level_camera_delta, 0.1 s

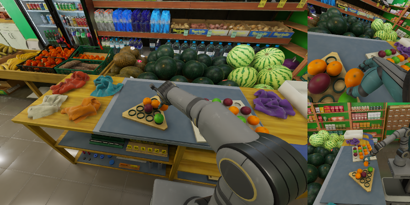R 56 459 460, -36 91 19, 76 17 63, 48, tips 13 8 104, 18 69 105, 3 69 105. Base. Camera 577, 0 69 73, 100 0 0

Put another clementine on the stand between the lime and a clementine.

R481518511504516519486t501511499i500493499m500496499 B500500500
